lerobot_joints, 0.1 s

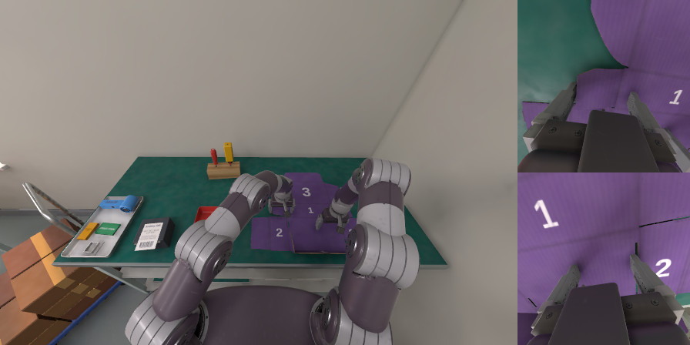R joints 20 38 24 95 0 23 -20, 428 -324 15, 1 0 -100, 0 -100 0, 94. L joints -33 57 15 62 -2 38 33, 516 -107 20, 13 -6 -99, -2 -100 6, 94. Torso joints 661. Base. Head 1 44. Camera 21 1 761, 72 1 -70, 1 -100 0
{"right_j1.pos": 20.2, "right_j2.pos": 37.9, "right_j3.pos": 24.0, "right_j4.pos": 95.1, "right_j5.pos": 0.2, "right_j6.pos": 22.6, "right_j7.pos": -20.1, "right_grip.pos": 100, "left_j1.pos": -33.4, "left_j2.pos": 57.4, "left_j3.pos": 14.6, "left_j4.pos": 62.4, "left_j5.pos": -1.7, "left_j6.pos": 37.6, "left_j7.pos": 33.5, "left_grip.pos": 100, "t1.pos": 660.9, "forward.pos": 0.0, "left.pos": 0.0, "turn_left.pos": 0.0, "pan.pos": 0.6, "tilt.pos": 44.2}

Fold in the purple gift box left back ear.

{"right_j1.pos": 20.1, "right_j2.pos": 39.1, "right_j3.pos": 24.6, "right_j4.pos": 94.6, "right_j5.pos": -0.3, "right_j6.pos": 21.2, "right_j7.pos": -19.8, "right_grip.pos": 100, "left_j1.pos": -34.4, "left_j2.pos": 55.5, "left_j3.pos": 14.6, "left_j4.pos": 63.3, "left_j5.pos": -3.5, "left_j6.pos": 37.5, "left_j7.pos": 36.2, "left_grip.pos": 100, "t1.pos": 660.0, "forward.pos": -0.1, "left.pos": 0.1, "turn_left.pos": 0.0, "pan.pos": 0.6, "tilt.pos": 44.2}
